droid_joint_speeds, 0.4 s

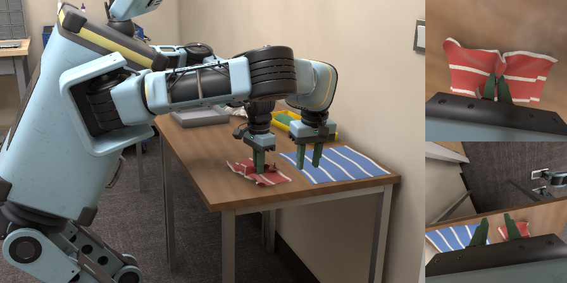R joints 136 35 -120 89 -69 65 -44, 564 -195 882, 0 14 -99, -100 0 0, 35. L joints 116 10 -105 84 -92 73 -97, 508 3 794, 1 -1 -100, -15 99 -1, 7. Torso joints 381. Base. Camera -39 -1276 1381, 28 90 -34, 95 -30 -1

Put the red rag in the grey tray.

[0.00, 0.00, 0.00, 0.01, 0.00, 0.00, 0.00, 0.68, 0.04, 0.01, 0.02, 0.03, 0.03, 0.03, 0.01, 0.93, 0.000, 0.000, 0.000, 0.000]
